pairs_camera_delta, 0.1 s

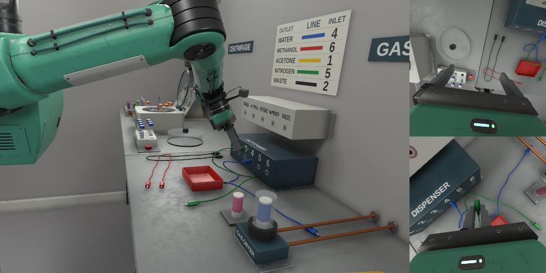R 105 29 856, 44 89 11, -23 23 -95, 14. L -43 -212 1131, -6 97 25, 30 25 -92, 110. Base. Camera 360, 6 -97 -25

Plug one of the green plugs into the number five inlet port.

R: position x=+6 y=+30 z=+13 rotation rx=+1.1 ry=-14.6 rz=-3.6 grip=-14 | L: position x=+0 y=+0 z=+0
